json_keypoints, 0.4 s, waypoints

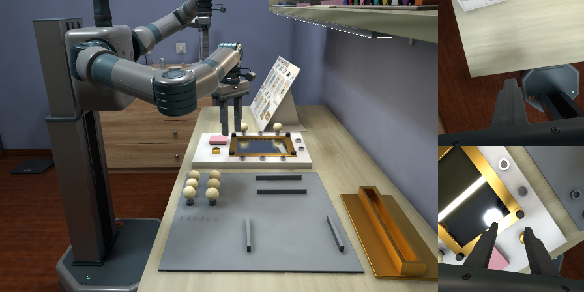R 527 -208 109, 1 0 -100, -72 -69 -1, 47. L 402 339 301, 0 0 -100, 0 -100 0, 0. Base. Camera 557 -1406 512, -6 93 -36, 100 5 -3
{"right": {"points": [526.0, -208.2, 228.7, 550.8, -184.8, 108.9, 502.5, -231.0, 108.5]}, "left": {"points": [402.0, 339.9, 421.4, 402.3, 329.3, 301.5, 402.3, 349.3, 301.4]}, "base": [0.0, 0.0, 0.000]}

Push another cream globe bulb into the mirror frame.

{"right": {"points": [490.9, -367.5, 227.5, 515.0, -344.7, 107.5, 466.6, -390.9, 107.6]}, "left": {"points": [402.0, 338.9, 421.5, 402.4, 328.5, 301.5, 402.3, 348.7, 301.5]}, "base": [0.0, -0.2, 0.000]}
